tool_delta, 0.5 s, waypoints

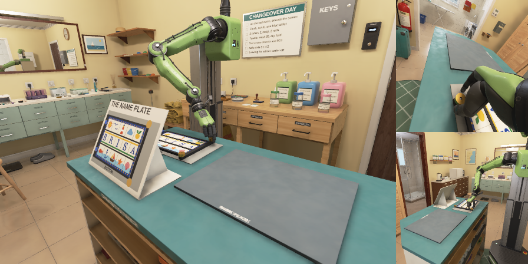R 52 334 906, 17 98 5, 30 0 -95, 22, tips 15 21 124, 15 72 125, 6 44 74, -10 40 66. Base. Camera 367, -1 32 95, 100 3 0

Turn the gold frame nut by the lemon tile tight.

R500500498502496469501t500500500i500500500m500500500r500500500 B500500499
